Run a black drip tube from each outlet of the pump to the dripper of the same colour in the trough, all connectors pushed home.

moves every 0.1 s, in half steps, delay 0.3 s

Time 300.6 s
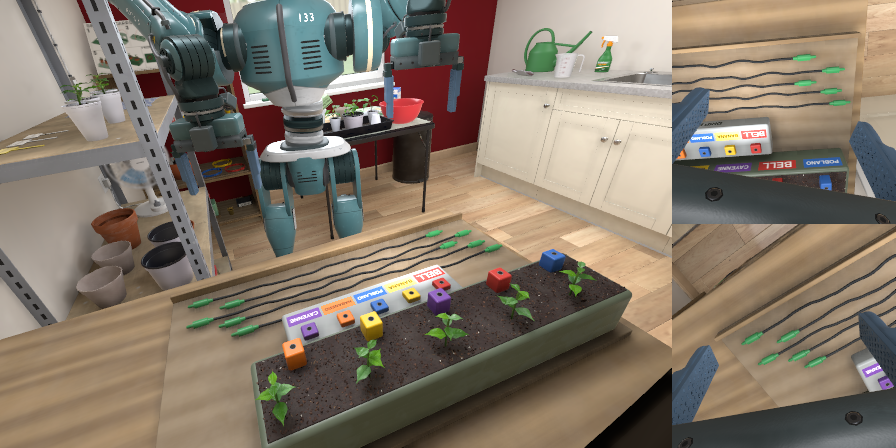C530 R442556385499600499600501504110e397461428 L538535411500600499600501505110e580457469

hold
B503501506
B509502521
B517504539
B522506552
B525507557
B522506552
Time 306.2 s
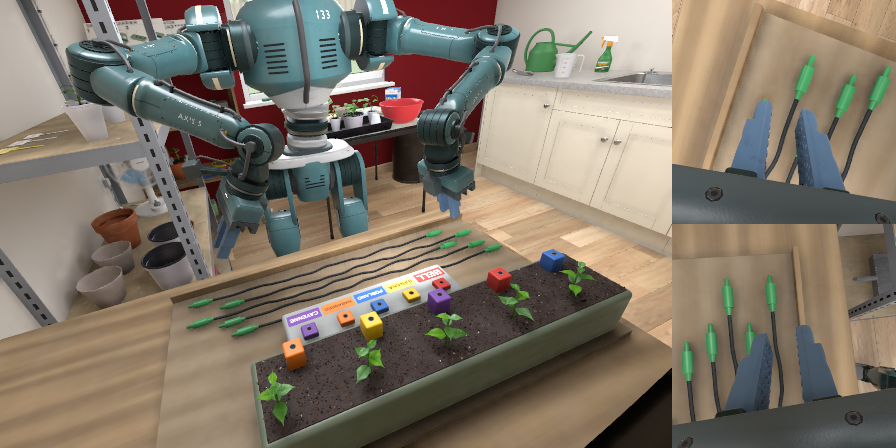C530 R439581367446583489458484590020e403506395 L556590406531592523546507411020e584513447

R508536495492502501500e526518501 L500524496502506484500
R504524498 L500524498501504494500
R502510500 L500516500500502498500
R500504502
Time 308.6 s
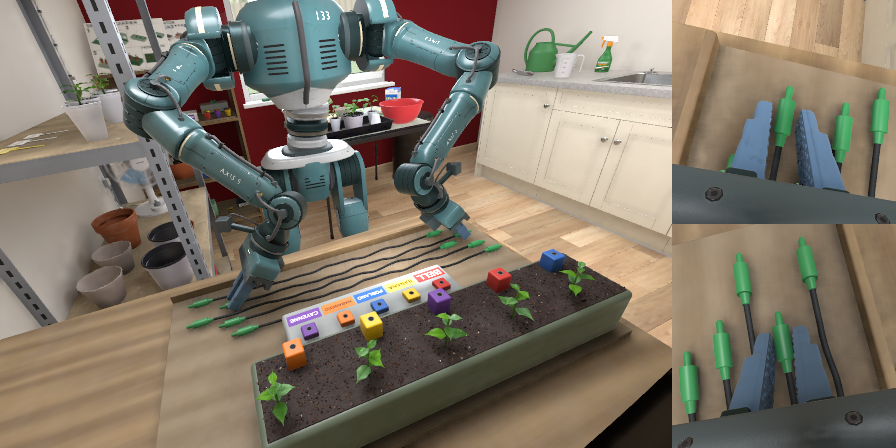C530 R439605360440577478465500594012e415520396 L565605407560577523536500407014e574521440

hold
R504488496503504492500 L500488496497496508500
R507474489506510481500 L497476492492490517500
R514458479509518467500 L494460484485482528500
R522448474510524459500 L490452479481476536500e547462534
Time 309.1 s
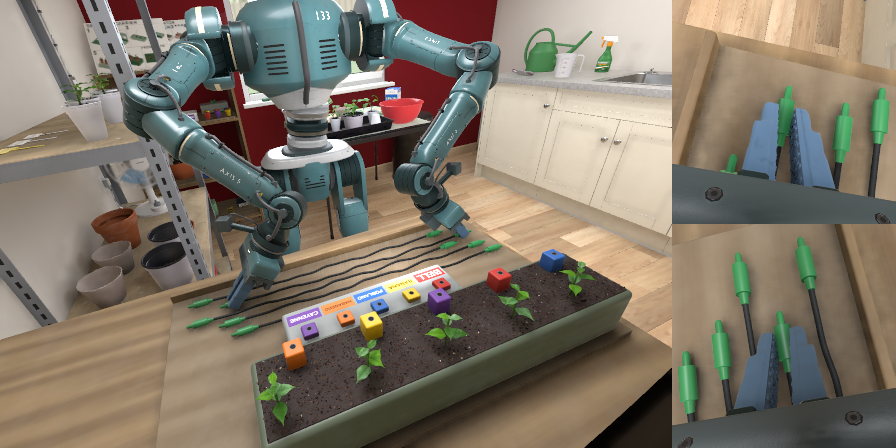C530 R439605360440576478465500594011e415520396 L565605407560577523536500407011e574521440

R527442467510528455500 L487448471476472539500
R531442463508530453500 L483450468473470537500
R534446459506530453500 L481452466471468535500
R538446456504532453500 L478454464471468533500
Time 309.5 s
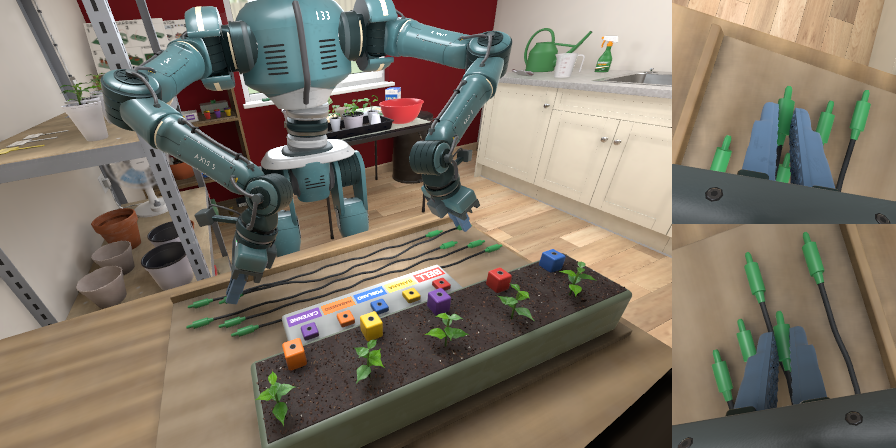C530 R442597356455589489476500597011e408515395 L564598404542588521546499411011e582515446

R540450454502532454500 L476458460469466529500
R544450452498532454500e486490501 L474460456466464527500
R548452453496532454500 L470464455464464526500
R556452454494534454500 L465466453462464524500
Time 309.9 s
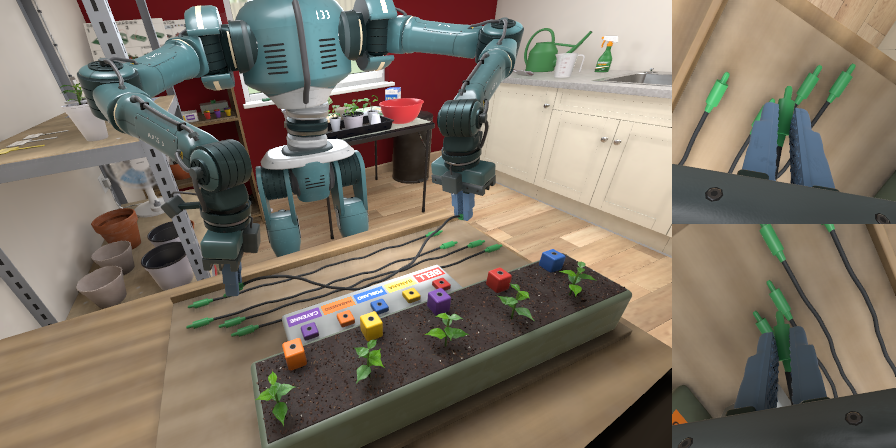C530 R449585348486599500498500600011e402512396 L560588397515599508566496425011e590511454

R560458458490532457500 L457472450462466522500
R567462461488532457500 L450476445462466520500
R579466466486532457500 L438484438460466518500e491516491
R592470471484530459500 L427494433458468518500e480522476
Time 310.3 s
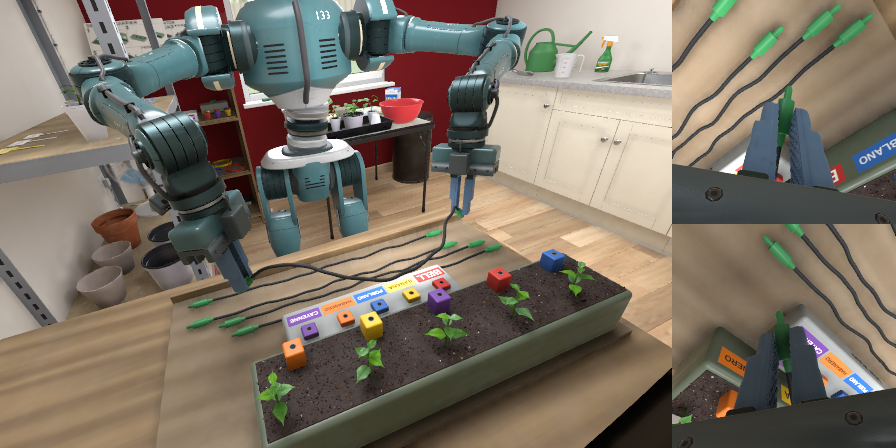C530 R461574338523597496524499597011e399511396 L553579386496598480586493449011e594511460

R606476476482530462500 L414504426454472519500
R614484477480530462500 L410514418454474519500
R614498473479528466500e546522498 L417524410455482516500
R601510468477524470500e556522497 L435532406461492514500
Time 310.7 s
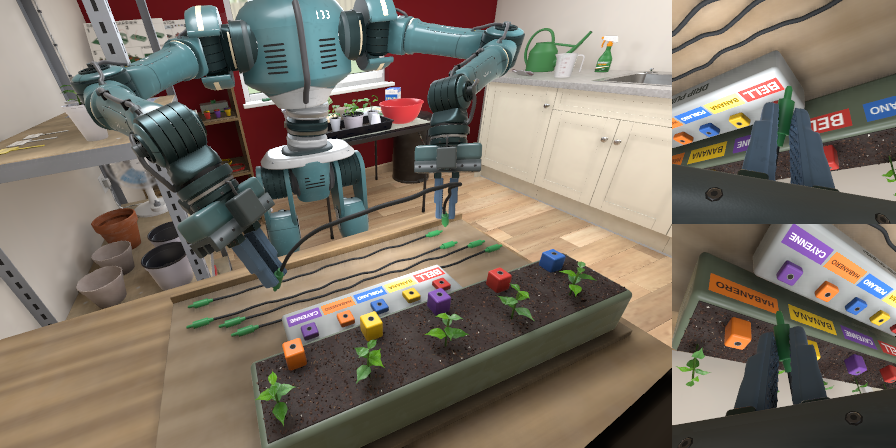C530 R475567331545587480543498590011e399513397 L541576374492589455595493470011e592514458

R572520471480518482500 L463534427473500511500
R542524478487510491500 L483530451485502508500
R519518486494506497500 L498520474494502503500
R507514493 L499514486498502500500
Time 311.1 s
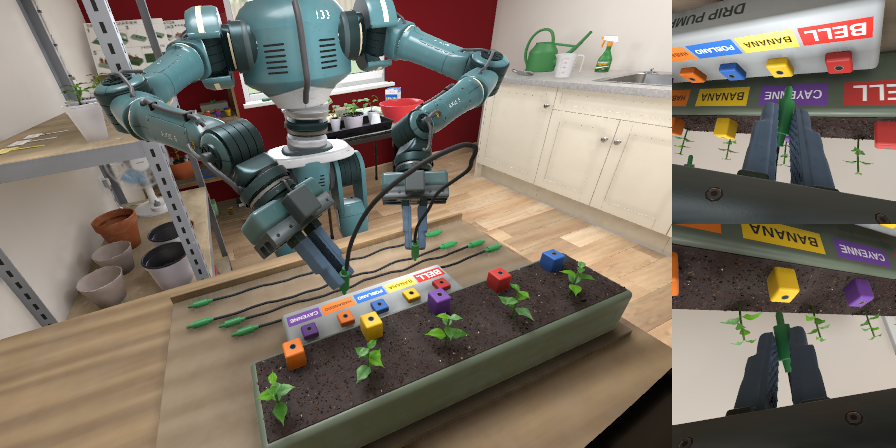C530 R498566325559570458560498580011e408518396 L524580356490570429599498484011e581527449

hold
R502502500
L502500500
hold
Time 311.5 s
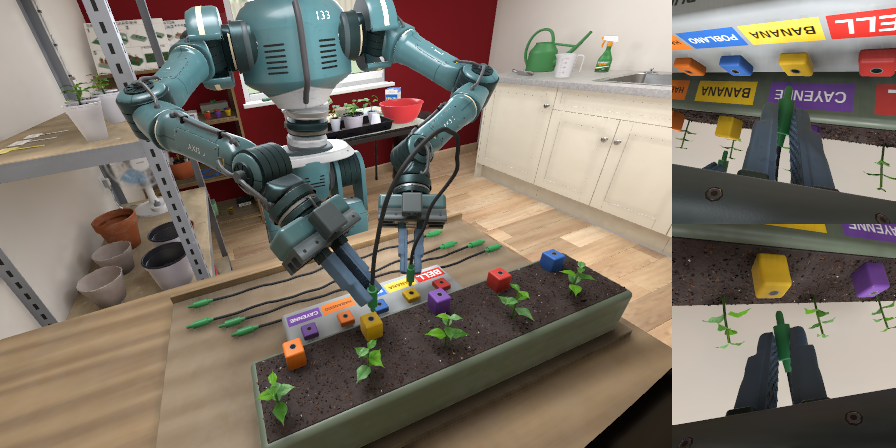C530 R504570322559564451564500577011e415521396 L522585349486564424598500482011e576532447

hold
hold
R498500500
R494506501 L502504500
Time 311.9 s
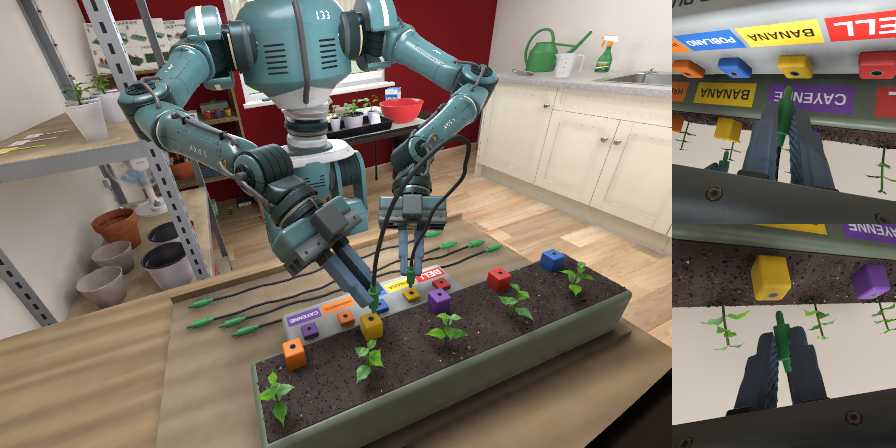C530 R504570322559564451564500577011e415521396 L522585349486564424598500482011e576532447

R492512503 L504510500
R494516503498500500500 L502516500
R498516502 L500516500
R500520500 L500518502
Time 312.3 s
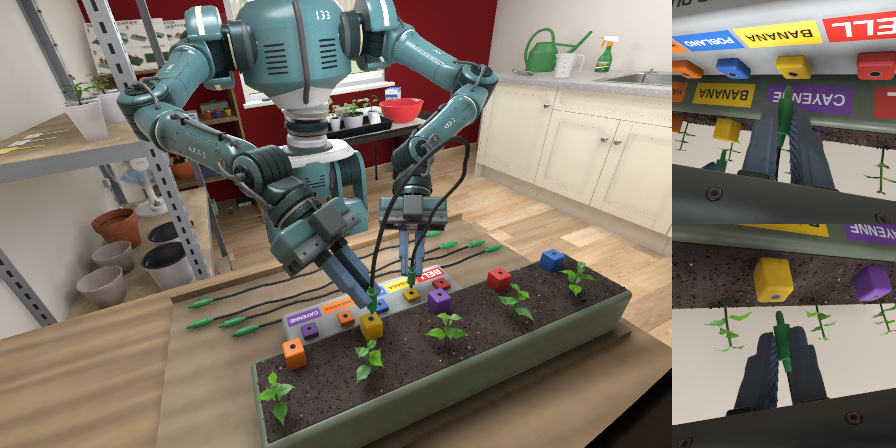C530 R503571322559564451564500577011e415521396 L523586349486564424598500482011e576532447

R500524500502500502500 L500522502502500500500
R496530498502500504500 L502528502
R494542499505500506500 L502540504508500497500
R492554499507502507500 L504552504510500497500e489504493
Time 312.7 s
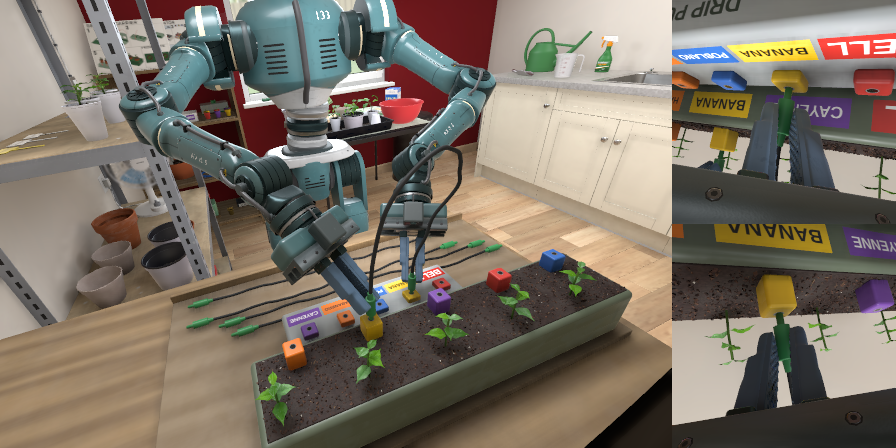C530 R503574323559564451564501577011e415524397 L523589349486564424598500482011e575534448

R490566501509502511500 L505562506514498499500
R490574501511500513500 L507568505516498498500
R490572499 L507574507
R488574499511500513500 L507568507
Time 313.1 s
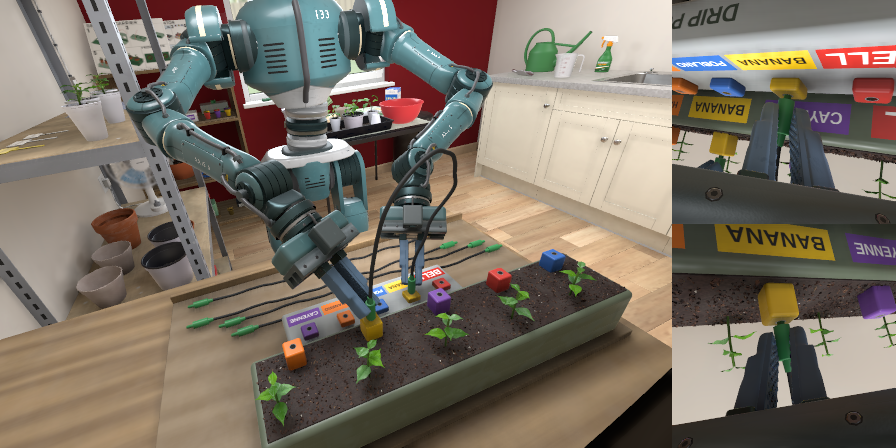C530 R503576323559563450564501577011e416525397 L523590349486563423598499482011e574534447

hold
hold
hold
hold
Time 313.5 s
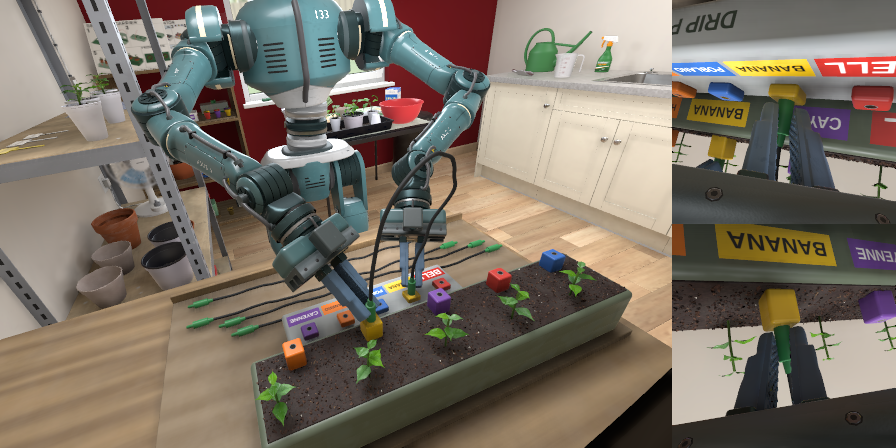C530 R503577323560563450564501577011e417526398 L523592349487563423598500482011e573535447

hold
R492542501509500509500 L504538504512500499500
R496514500505500506500 L502514502506500499500
R498506500504500504500e492488497 L502506500
R498502500502502502510 L502502500504500500510
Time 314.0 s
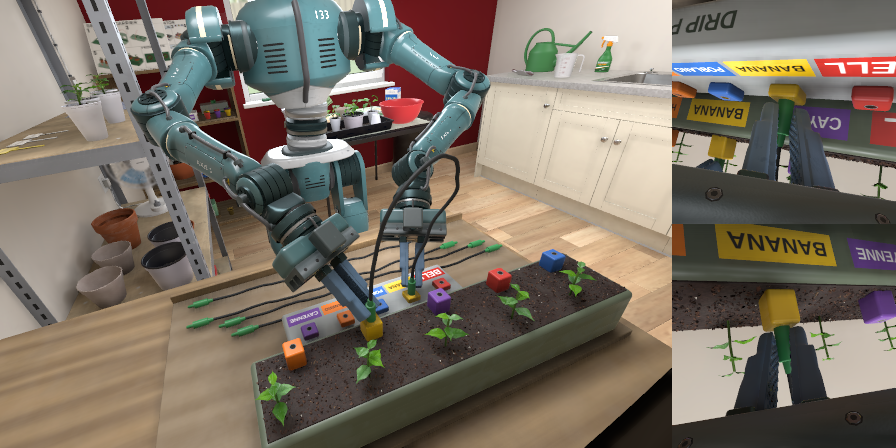C530 R503577323560563450564501577011e417526398 L523592349487563423598500482011e573535447

R498502500502502502509 L502502500502500500509
hold
R500498500
hold
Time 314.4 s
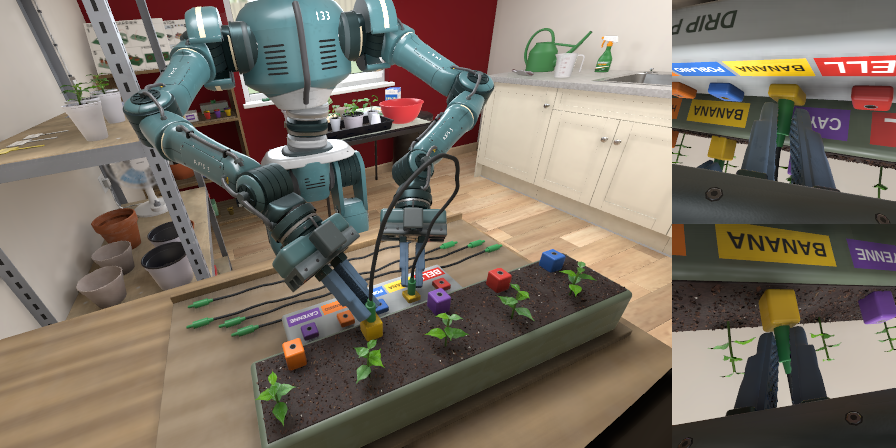C530 R503577323559563450564501577012e415525397 L523592349486564424598500482016e575535448

R498498502 L500498504
R493496507 L501496510
R479492514500498502500 L504490524502500500500
R468484523504496504500 L508486539506502497500
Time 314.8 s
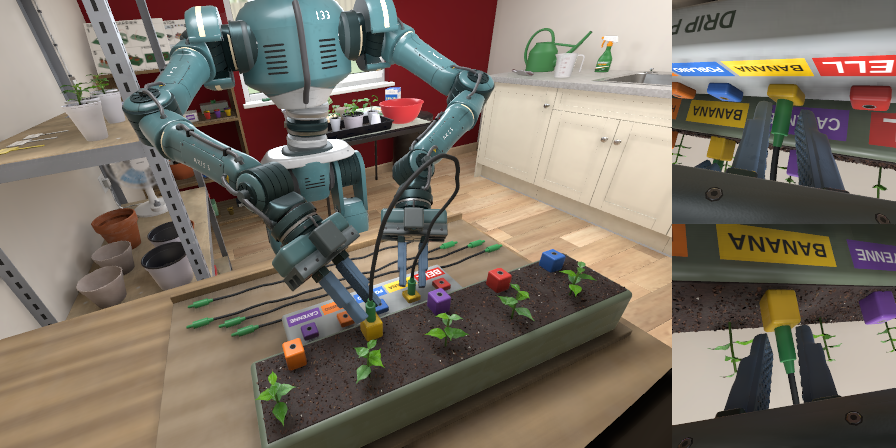C530 R503577323558564451564500577020e415524397 L523592349486564424598500482020e575535448

R445474533511490515500 L516474559520508494500
R428468541521484528500 L523470574533516491500e549424507
R423476536526478538500 L527474570543522488500
R430490529526474542500 L526484558549524485500
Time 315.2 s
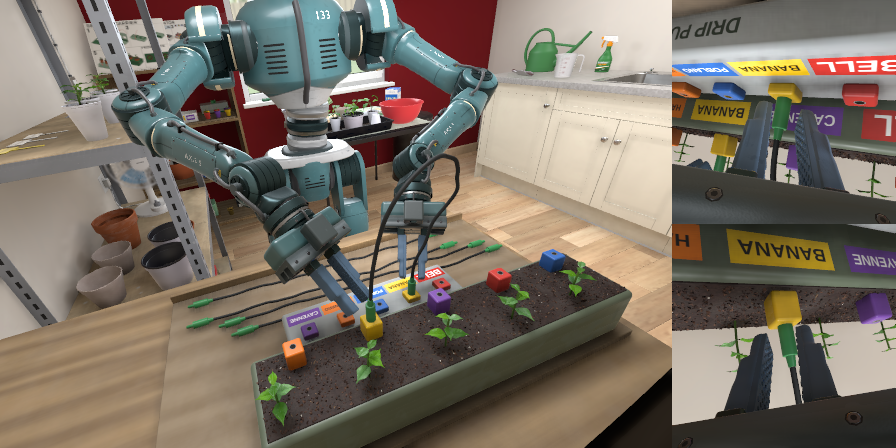C530 R499575325558566452563501577020e409523397 L524589354486565426598500482020e578533450

R436504524526470544500 L523492546549528483500
R436512524524468544500 L520498540546530481500
R436518524520468544500 L520500536544532480500
R434522522516470545500 L521502534544532478500
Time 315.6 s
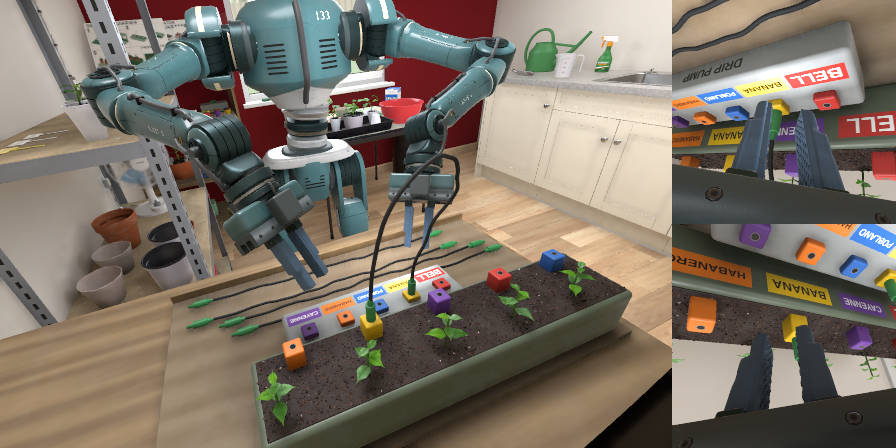C530 R484570333545584471552502586020e402514396 L529584367484584448595499468020e586518451

R436526522514470545500e531482493 L521504532542532474500
R434528520513468547500 L521506530540532472500
R436528522509468547500 L521508530535530470500
R434530522506468546500 L521508530533532469500
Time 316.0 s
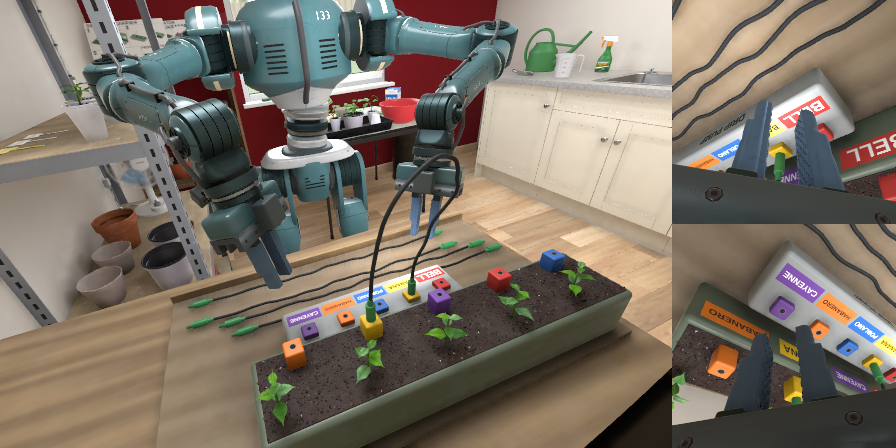C530 R471573338520598492531501595020e407510395 L533584375489598481585499448020e582512445

R434532522502466546500 L523512530533532465500
R436536522500466546500 L523514530531532465500
R438540524498466546500 L523520530529532463500
R440542526496468547500 L523524530524532461500e449506473
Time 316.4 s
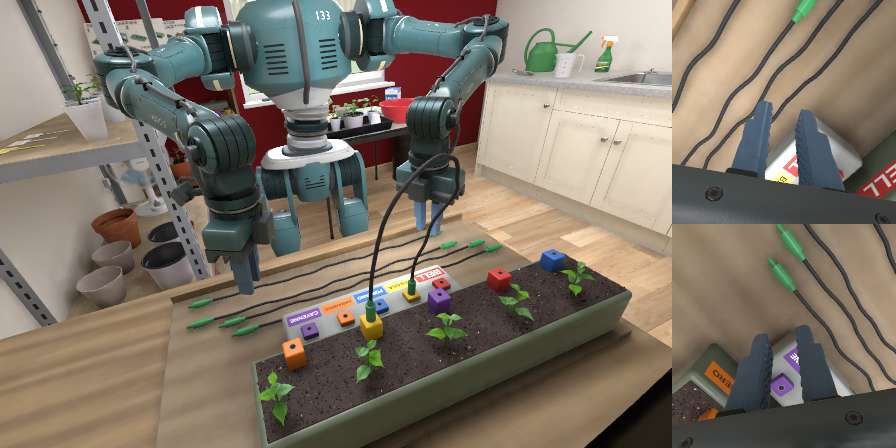C530 R457579342488599500508501600020e412508394 L537585382509599508571499429020e574510437

R442544526492468543500 L521532530522532462500
R446546525492470539500 L521534528519530464500
R458540522493478529500 L516534523513524473500
R475530514494484519500e502508502 L513526515506516481500
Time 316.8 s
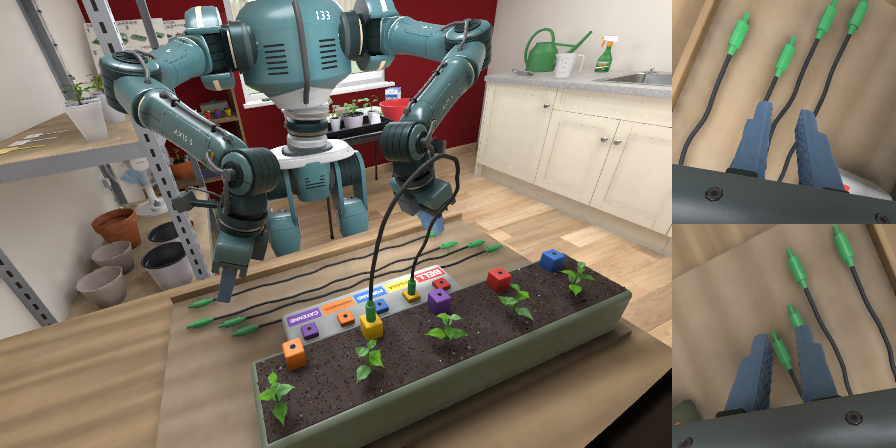C530 R444587347456590492483500599020e413510394 L542589388538590523552500415020e563510431

R489516507497492508500e504500500 L507516507503508492500
hold
R500500500500500500500 L500500500
hold
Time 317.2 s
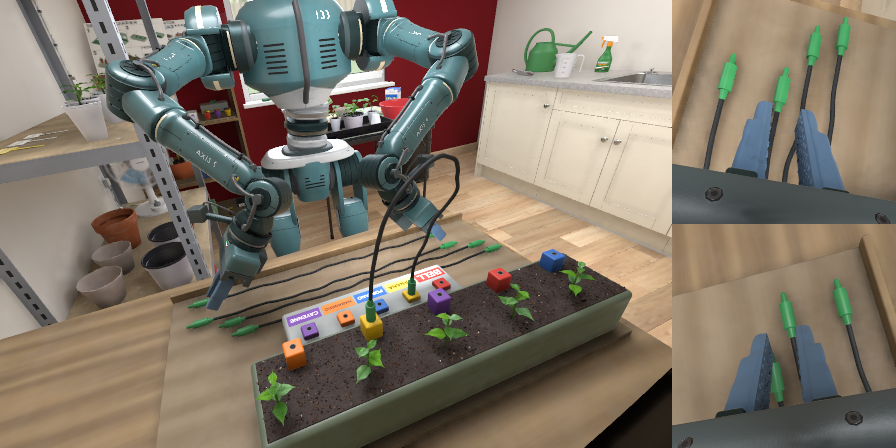C530 R435595351440577478466500594020e412513395 L546596393559577523536500407020e556515429

L502502502500500500497
R492510497 L509510505
R483520494 L515520509
R477528492 L519524508
R479528494 L517522506
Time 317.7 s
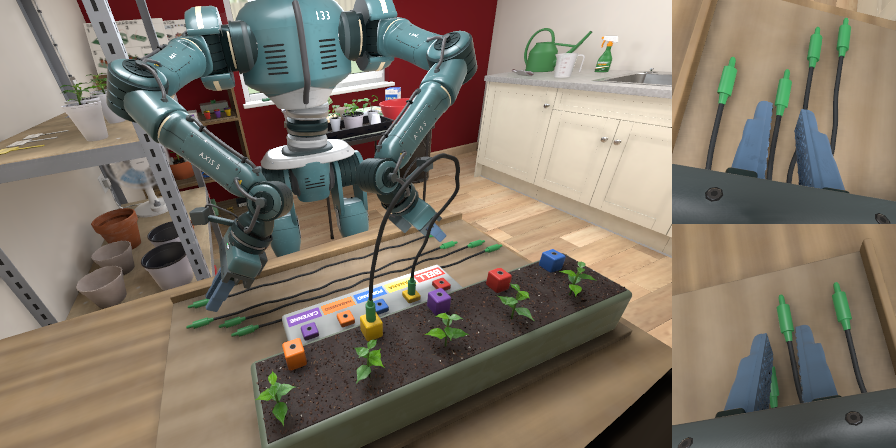C530 R434595351440576477465500594020e413513394 L546596394560576523535500406018e556515429

R481524494 L515518507
R487518495 L513516507
R490514497 L513516505
R494510499 L513516505
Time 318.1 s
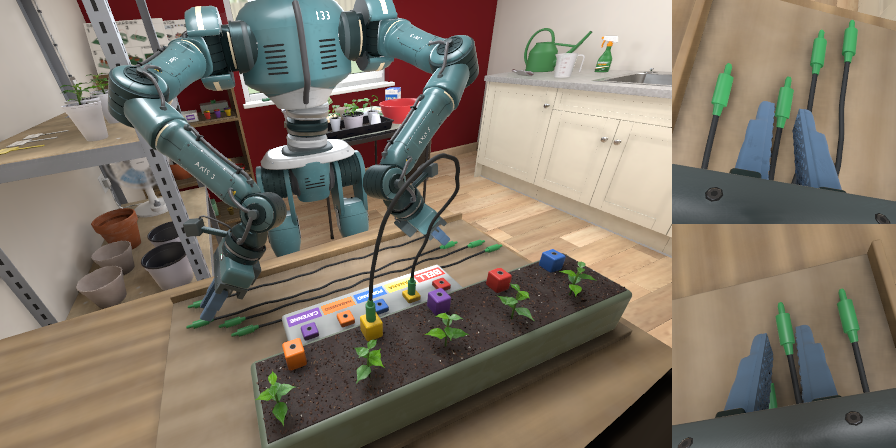C530 R430601350440576477465500594020e412516395 L550601395561576523535500406017e558518430

R494506499 L510514503
R496506498 L506510503
L504506502
hold
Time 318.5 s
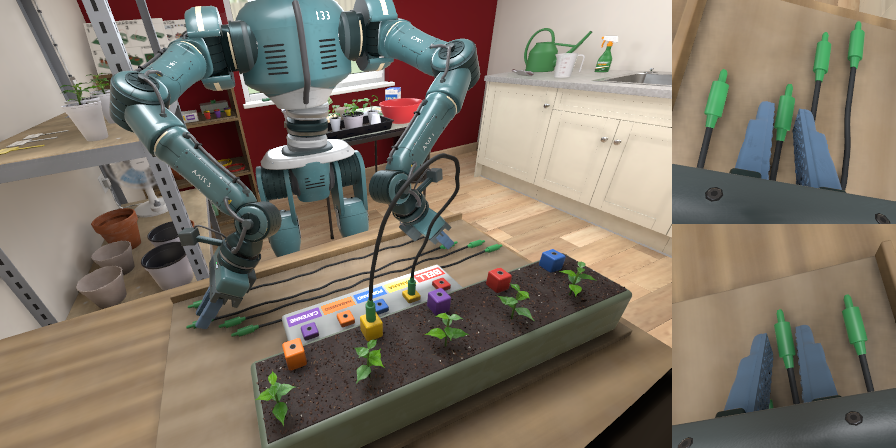C530 R428604349440576477465500594020e411517395 L552604396561576523535500406017e559519431

hold
R500500500500500500480 L500500500500500500483
hold
hold
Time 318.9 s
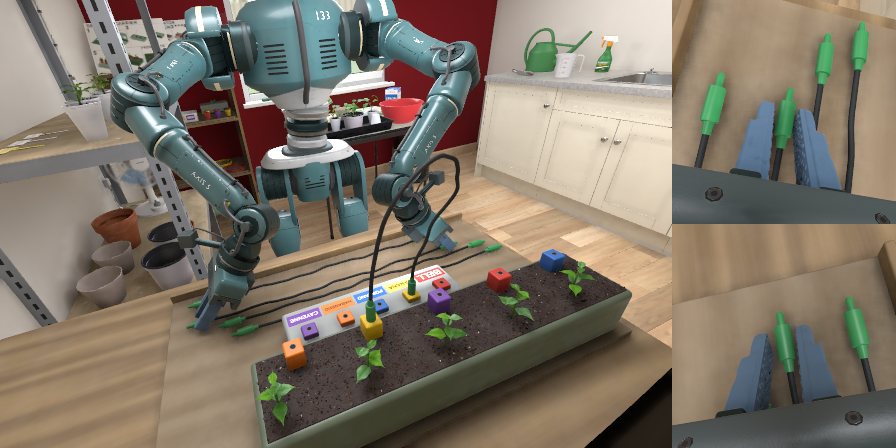C530 R428604349440576477465500594020e411518396 L553605397561576523535500406017e560520431

hold
hold
hold
R502490496503506492500 L498488496497494508500
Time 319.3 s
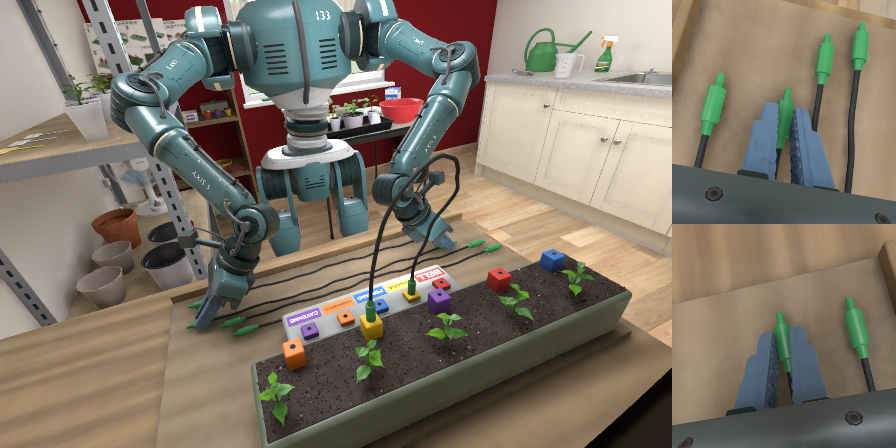C530 R428604349440576477465500594011e411518396 L553605397561576523535500406011e560520431

R505476491506510483500 L495476492492488517500e529472507
R510458483509518471500 L491460487487482527500
R516450478510524461500 L484454481483478534500
R519444472510528457500 L482448476480474538500
R523444470508530455500 L477450470477472536500
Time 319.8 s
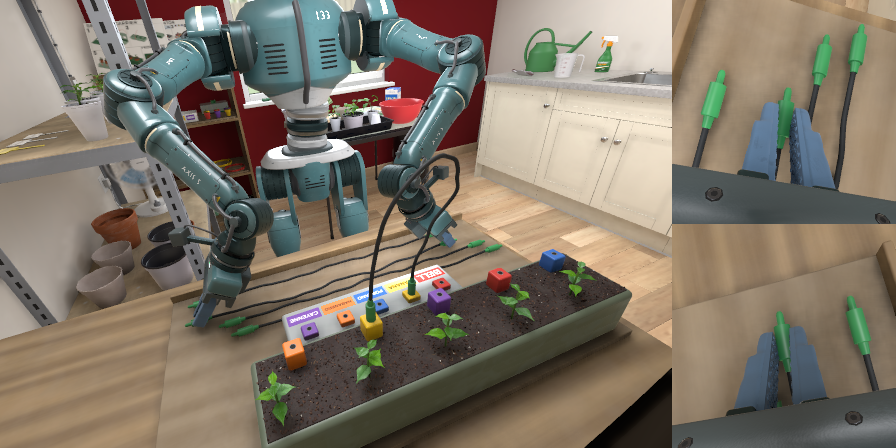C530 R428601348445582482470500595011e409516395 L552602396553582523540499408011e562517432

R527446467506530455500 L473452468475470533500
R527448465504530455500 L470454465475468531500
R528450461500532456500 L468456463473466529500
R532450461498534456500 L466460461470466527500
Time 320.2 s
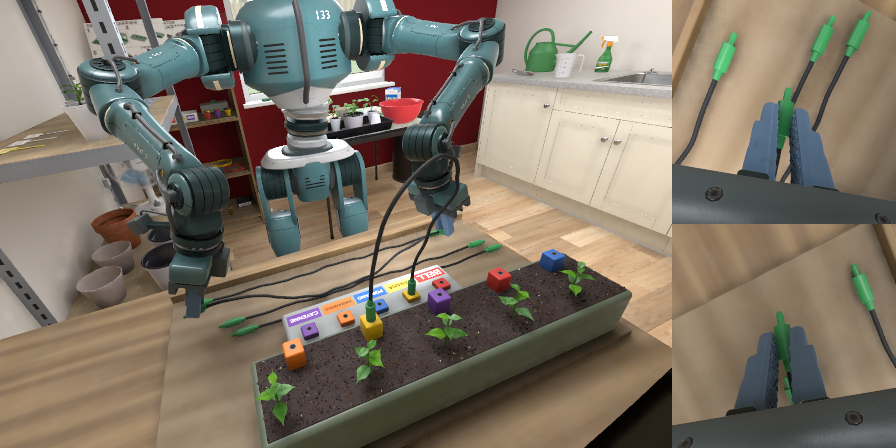C530 R433589342471596497490500599011e402511396 L548592390526595516557498418011e573510437

R535454463496534456500e484490504 L462462457470468525500e519490514
R537456462492532457500 L455466454468468523500e513490511
R539456464488532457500 L447470451468468521500
R541460468488532459500 L441476451466468519500
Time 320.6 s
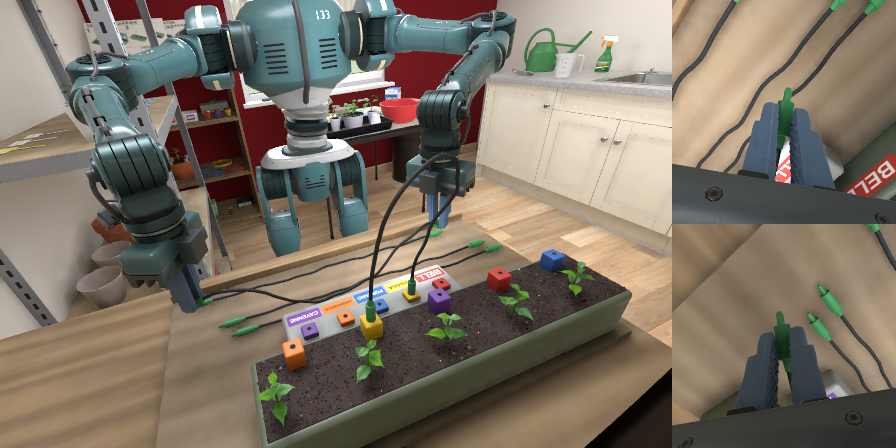C530 R440578334507600500516499599011e397509396 L540582381502600497577497437011e581507443

R547464471486530459500 L433480446464468520500
R552468475482530458500 L422488441462468518500
R554472481480530460500 L409498434461470516500
R559478484478528462500 L399504431459472514500e442526459
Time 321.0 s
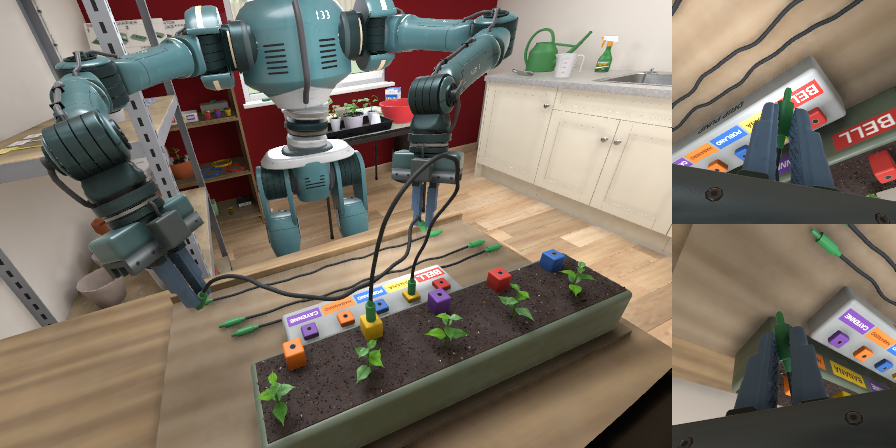C530 R447570327532594488536499593011e393509398 L530576372492597475589495455011e581507443

R565484484476526464500 L399510427459476514500
R569492481479524468500 L402518425459480512500
R573506469484518475500e533518491 L418526422461488512500
R574522459488512483500e562522480 L440532423465496511500
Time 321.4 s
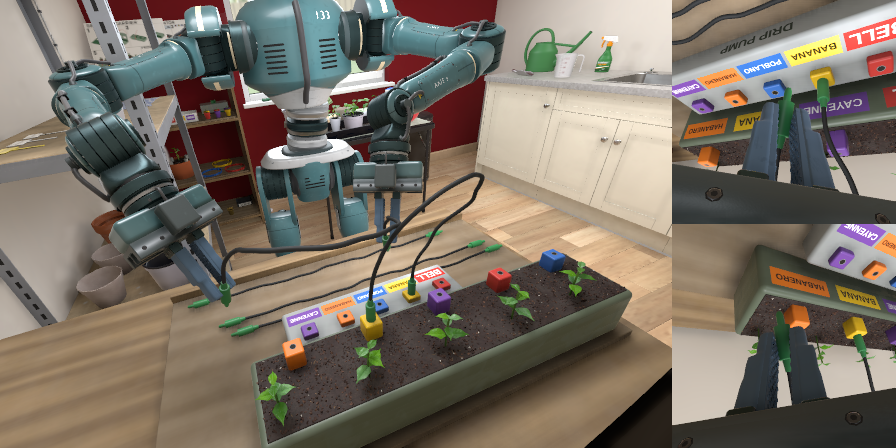C530 R459565323552579467554500584011e386512401 L511576358490585448597496476011e573512437

R557530462493506493500 L470532441477500508500
R538528472 L488528463486502503500
R516516482 L498518480
R507512493 L501512492498500498500
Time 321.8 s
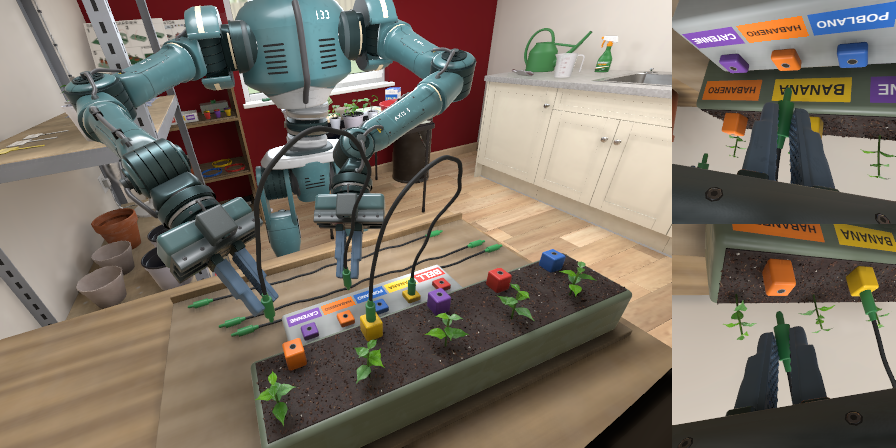C530 R474567316559565452564499577011e392516399 L495581342488568427599500484011e558523431

L500506496
R502502500
hold
L502500500
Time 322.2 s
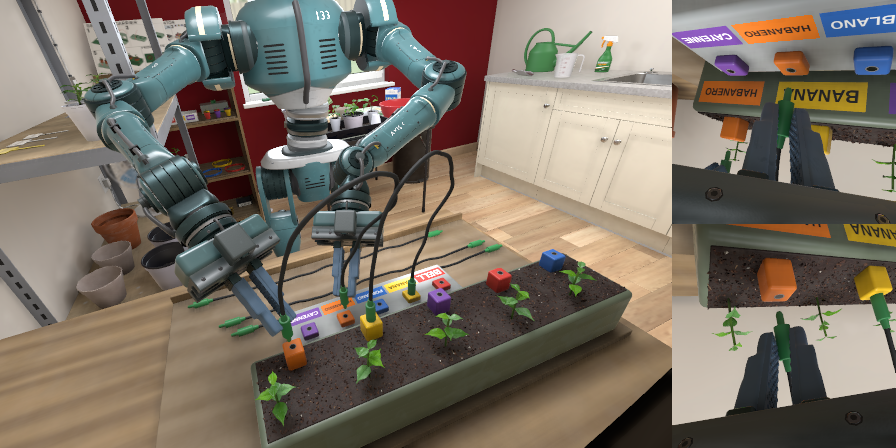C530 R478570313559565452564499577011e400520398 L495585339487564425599499483011e553527431

hold
hold
hold
hold
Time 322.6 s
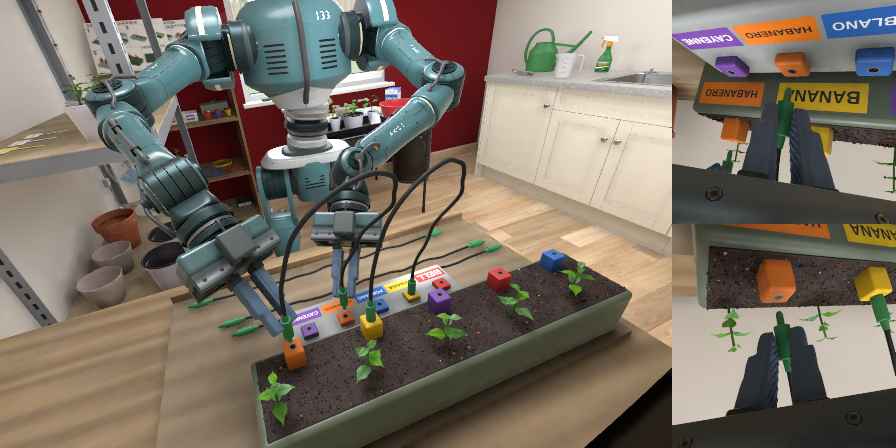C530 R478570313559565452564500577011e400520398 L495585339487565425599499483011e552527431

hold
hold
hold
hold
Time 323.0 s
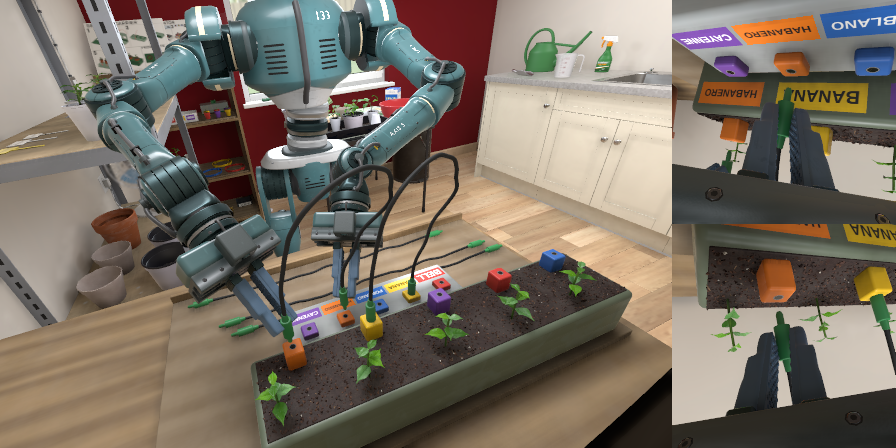C530 R478570313559565452564500577011e400520398 L495585339487565425599499483011e553527431

R500506502 L500508500
R500512504 L500516502
R500516504 L500520502
R502516502 L500518500
R500516500 L500516500
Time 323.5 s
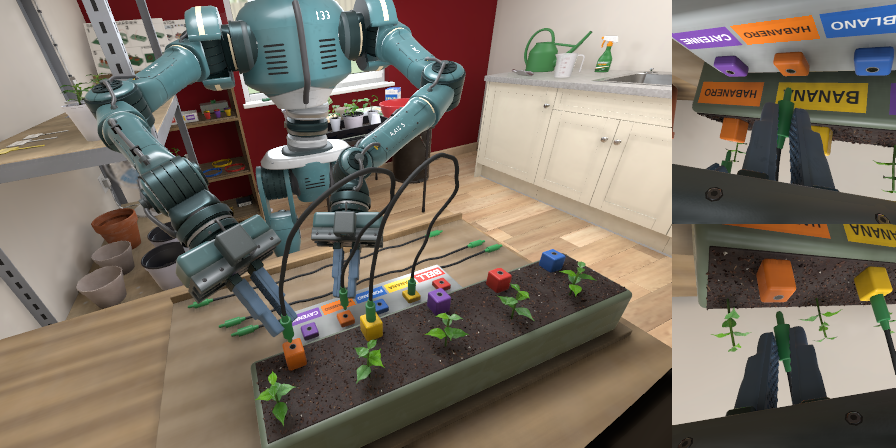C530 R478571314559565452564500577011e400520398 L495586339487565425599499483011e552528431

R500514500 L500514500
R498510500
L500508500
hold
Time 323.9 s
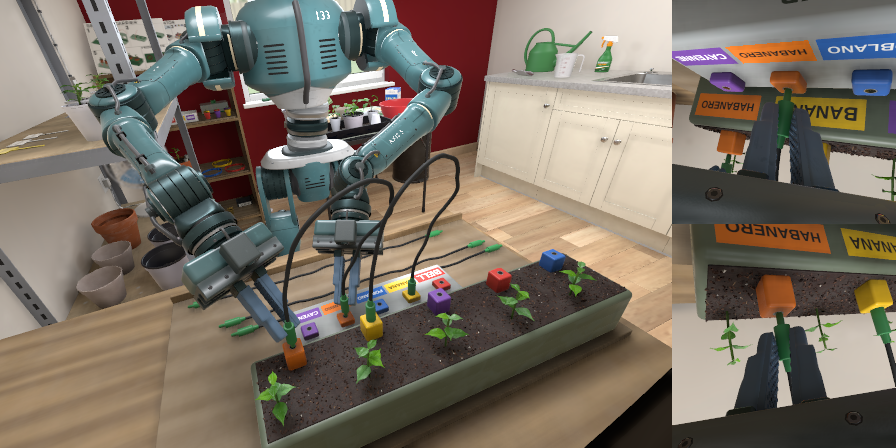C530 R478574314559565452564500577011e401521398 L495589339487564425599499483011e551530432

hold
R498522500 L502518502e494500497
R496536500504500504500 L502530502506500499500
R496544500507500507500 L502538504
